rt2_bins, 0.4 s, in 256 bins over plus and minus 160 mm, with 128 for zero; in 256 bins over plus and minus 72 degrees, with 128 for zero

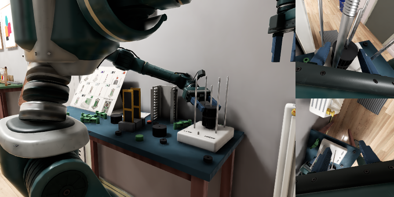R 466 -392 302, 0 0 -100, -69 -73 0, 67. L 470 -171 121, -35 -85 -40, -93 38 2, 67. Base. Camera -184 -521 285, 67 72 -18, 73 -68 0

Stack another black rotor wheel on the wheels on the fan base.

0 118 140 121 128 128 128 74 128 128 145 128 128 128 101 128 128 128
